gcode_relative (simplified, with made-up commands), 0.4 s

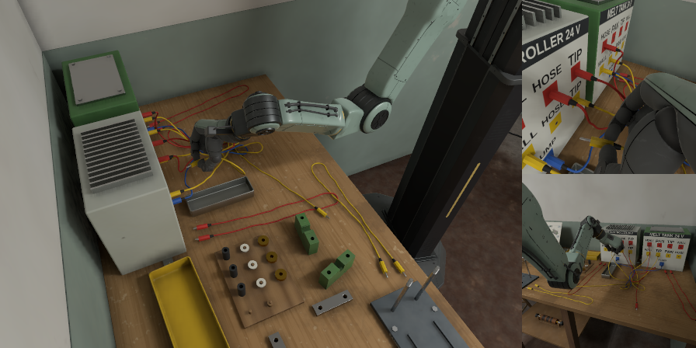R 707 132 134, 41 15 -90, 34 -94 -1, 0, tips 22 40 129, 25 63 130, 8 54 76, -14 52 67. Base. Camera 647 813 827, -10 -66 -74, -99 15 -1

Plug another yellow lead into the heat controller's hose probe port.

G91 G1 X44.4 Y-2.2 Z-30.9 A-0.3 B0.4 C-8.1 S0.0
